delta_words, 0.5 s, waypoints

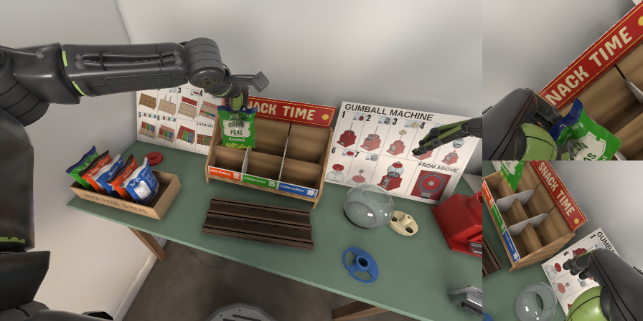R 374 246 219, -1 100 0, -31 0 95, 96, tips 15 -12 123, 21 106 124, 4 106 125, -13 107 122, -28 104 102. L -6 295 472, 4 99 13, -37 13 -92, 4, tips 18 -36 125, 22 -55 126, 5 -54 124, -13 -57 121, -27 -62 109. Base. Head 9 45. Camera 583, 0 71 70, 100 0 0

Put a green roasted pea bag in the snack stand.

R right 0 L right 102 up 17 away 32 cw 30 close 4t499495498i500503499m500502499r500500500l500500500 B500500500
